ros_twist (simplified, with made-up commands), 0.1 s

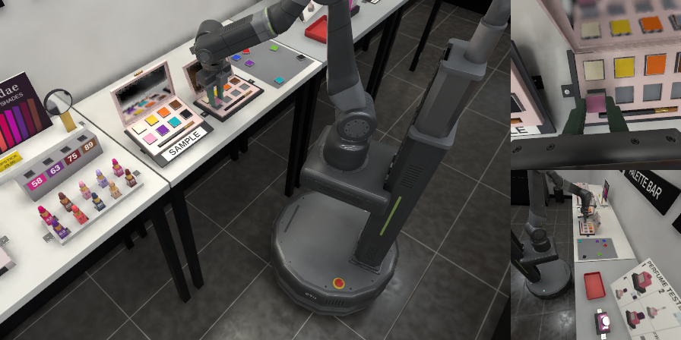R 496 98 905, 0 0 -100, -24 -97 0, 28. Camera -49 921 1708, 28 -58 -77, -89 -45 1

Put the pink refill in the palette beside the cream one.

twist: {linear: {x: 0.000, y: -0.010, z: -0.035}, angular: {x: 0.00, y: 0.00, z: 0.00}}
gripper: {position: 0.026}
